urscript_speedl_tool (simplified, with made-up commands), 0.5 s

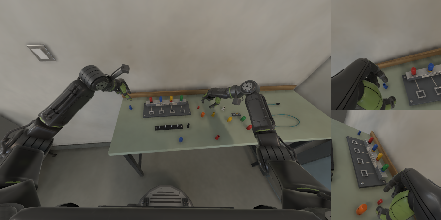R 253 478 471, -21 97 9, -78 -22 59, 21, tips 15 21 124, 15 72 125, 6 44 74, -10 40 66, -21 39 60. L -188 384 443, 32 94 9, 28 0 -96, 21, tips 15 -21 124, 15 -72 125, 6 -44 74, -10 -40 66, -21 -39 60. Base. Camera 579, 0 75 66, 100 0 0

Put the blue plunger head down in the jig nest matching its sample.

right: speedl(in_tool([0.044, -0.003, -0.024, -0.16, 0.52, 0.14]), a=5)
right: rq_move(199)
right: set_thumb([0.000, 0.000, 0.000])
right: set_index([0.000, 0.000, 0.000])
right: set_middle([0.000, 0.000, 0.000])
right: set_ring([0.000, 0.000, 0.000])
right: set_little([0.000, 0.000, 0.000])
left: speedl(in_tool([0.000, 0.000, 0.000, 0.00, 0.00, 0.00]), a=5)
left: rq_move(199)
left: set_thumb([0.000, 0.000, 0.000])
left: set_index([0.000, 0.000, 0.000])
left: set_middle([0.000, 0.000, 0.000])
left: set_ring([0.000, 0.000, 0.000])
left: set_little([0.000, 0.000, 0.000])
set_base([0.000, 0.000, 0.000])
